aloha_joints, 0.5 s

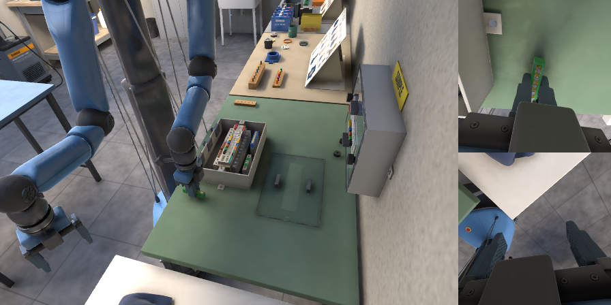R joints 48 11 96 0 -107 -48, 362 -528 131, 0 0 -100, 0 -100 0, 94. L joints -52 18 68 0 -86 76, 363 -151 30, 0 0 -100, 40 -92 0, 13. Torso joints 832. Base. Camera 925 -433 738, -58 47 -67, 68 73 -8
[-0.913, 0.320, 1.179, 0.002, -1.500, 1.327, 0.14, 0.838, 0.193, 1.677, 0.000, -1.870, -0.838, 1.00, 0.832, 0.000, 0.000, 0.000]

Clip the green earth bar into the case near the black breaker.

[-0.800, 0.201, 1.592, 0.000, -1.798, 0.786, 0.06, 0.837, 0.193, 1.678, -0.001, -1.871, -0.837, 1.00, 0.832, 0.000, 0.000, 0.000]
